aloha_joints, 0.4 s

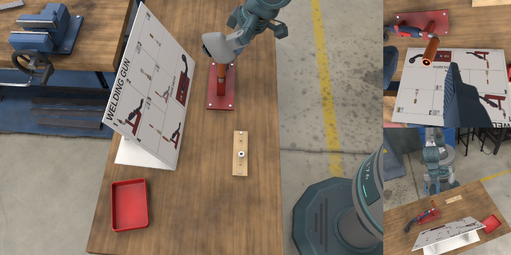R joints 11 17 96 -1 48 4, 617 -124 296, 31 -8 -95, 26 97 0, 65. Torso joints 138. Base. Camera 568 440 928, 14 -47 -87, -98 -19 -6
[0.200, 0.294, 1.675, -0.025, 0.839, 0.075, 0.72, 0.138, 0.000, 0.000, 0.000]

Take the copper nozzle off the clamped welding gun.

[0.236, 0.399, 1.633, -0.007, 0.769, 0.039, 0.47, 0.138, 0.000, 0.000, 0.000]
